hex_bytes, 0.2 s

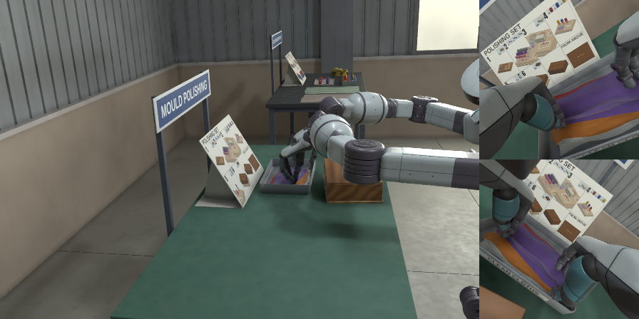R 248 668 1968, 0 100 0, -99 0 13, 39, tips 20 28 153, 31 88 155, 5 86 154. L 177 678 1797, -1 100 0, 99 1 -14, 0, tips 21 -48 155, 25 -65 155, 6 -60 153. Base. Camera 733, -2 31 95, 100 6 0

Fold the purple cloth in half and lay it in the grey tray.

7EF8577E4800800800AA580880E800800800800800800800800800800800800800FFF800800800800800800800800800800800800
